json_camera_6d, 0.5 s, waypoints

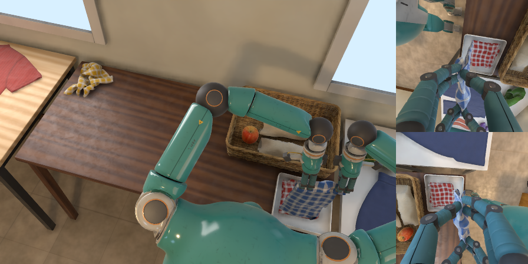R 452 168 1074, 7 70 71, -17 71 -68, 0, tips 0 -9 146, 12 7 147, -12 7 148. L 343 159 1091, 6 70 71, 19 -71 68, 0, tips 0 4 146, 12 -9 147, -12 -10 148. Base. Camera 2050, 2 -58 -81
{"right": {"position": [0.452, 0.168, 1.074], "rotation": [0.982, 0.078, -0.171, -0.175, 0.714, -0.678], "gripper": 0.000, "thumb": [0.000, -0.009, 0.146], "index": [0.012, 0.007, 0.147], "middle": [-0.012, 0.007, 0.148]}, "left": {"position": [0.343, 0.159, 1.091], "rotation": [-0.980, -0.091, 0.176, 0.188, -0.711, 0.677], "gripper": 0.000, "thumb": [0.000, 0.004, 0.146], "index": [0.012, -0.009, 0.147], "middle": [-0.012, -0.010, 0.148]}, "base": [0.000, 0.000, 0.000]}

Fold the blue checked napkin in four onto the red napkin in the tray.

{"right": {"position": [0.459, 0.185, 1.083], "rotation": [0.980, 0.087, -0.181, -0.189, 0.708, -0.680], "gripper": 0.000, "thumb": [0.000, 0.000, 0.143], "index": [0.012, 0.002, 0.145], "middle": [-0.012, 0.000, 0.145]}, "left": {"position": [0.350, 0.175, 1.102], "rotation": [-0.978, -0.097, 0.182, 0.197, -0.710, 0.676], "gripper": 0.000, "thumb": [0.000, -0.004, 0.142], "index": [0.012, -0.003, 0.145], "middle": [-0.012, -0.002, 0.145]}, "base": [0.000, 0.000, 0.001]}
